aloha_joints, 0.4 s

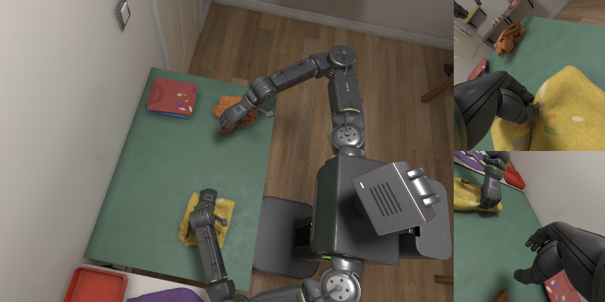R joints 64 87 -66 127 88 -47 -1, 435 -271 203, 7 6 -100, 76 64 9, 44, tips 13 11 104, 18 67 105, 3 67 105, -10 68 102, -23 70 91. L joints 58 30 -78 95 82 -55 -33, 456 -6 42, 0 0 -100, 0 100 0, 0, tips 13 -30 104, 18 -44 106, 3 -42 107, -11 -38 103, -23 -40 92. Torso joints 708. Base. Camera 428 200 1155, 1 -36 -93, -98 -20 7
[1.020, 0.523, -1.369, 1.662, 1.429, -0.960, -0.584, 0.00, 0.013, -0.030, 0.104, 0.018, -0.044, 0.106, 0.003, -0.042, 0.107, -0.011, -0.038, 0.103, -0.023, -0.040, 0.092, 1.108, 1.523, -1.155, 2.220, 1.534, -0.813, -0.014, 0.54, 0.013, 0.011, 0.104, 0.018, 0.067, 0.105, 0.003, 0.067, 0.105, -0.010, 0.068, 0.102, -0.023, 0.070, 0.091, 0.708, 0.000, 0.000, 0.000]

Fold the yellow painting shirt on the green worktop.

[1.057, 0.624, -1.313, 1.756, 1.548, -0.967, -0.616, 0.00, 0.018, -0.066, 0.084, 0.015, -0.021, 0.094, 0.005, -0.028, 0.099, -0.011, -0.038, 0.102, -0.023, -0.040, 0.092, 1.109, 1.523, -1.154, 2.220, 1.534, -0.814, -0.013, 0.55, 0.013, 0.011, 0.104, 0.018, 0.068, 0.105, 0.003, 0.068, 0.105, -0.010, 0.068, 0.102, -0.023, 0.070, 0.091, 0.707, 0.000, 0.000, 0.000]
